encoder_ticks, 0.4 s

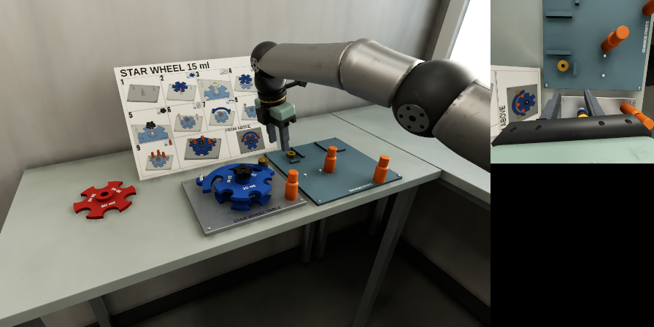R joints 4 67 -24 32 9 83 91, 741 -169 77, -6 -21 -98, -96 27 0, 45. Torso joints 506. Base. Camera 336 399 422, 58 -63 -51, -73 -68 0
2089,2816,1778,2409,2156,2996,3089,45,506,0,0,2048

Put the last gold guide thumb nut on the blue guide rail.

2068,2736,1776,2615,2061,2758,2790,45,506,0,0,2048
